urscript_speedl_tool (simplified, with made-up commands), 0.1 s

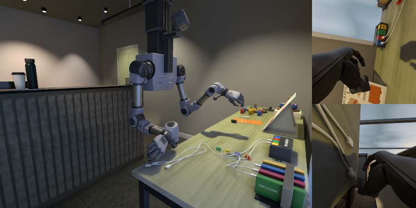R -43 387 700, -78 59 -22, 10 -22 -97, 13, tips 16 27 109, 23 66 110, 5 44 74, -11 40 66, -27 38 60. L 626 209 1152, 68 73 7, -29 18 94, 15, tips 15 -26 108, 23 -67 109, 5 -44 74, -11 -40 66, -27 -38 60. Base. Camera 1239, 0 16 99, 100 0 0

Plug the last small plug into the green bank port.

right: speedl(in_tool([0.048, -0.009, 0.040, 0.00, 0.00, 0.00]), a=5)
right: rq_move(222)
right: set_thumb([0.000, 0.000, 0.000])
right: set_index([0.000, 0.000, 0.000])
right: set_middle([0.000, 0.000, 0.000])
right: set_ring([0.000, 0.000, 0.000])
right: set_little([0.000, 0.000, 0.000])
left: speedl(in_tool([0.000, 0.000, 0.000, 0.00, 0.00, 0.00]), a=5)
left: rq_move(216)
left: set_thumb([0.000, 0.000, 0.000])
left: set_index([0.000, 0.000, 0.000])
left: set_middle([0.000, 0.000, 0.000])
left: set_ring([0.000, 0.000, 0.000])
left: set_little([0.000, 0.000, 0.000])
set_base([0.000, 0.000, 0.00])
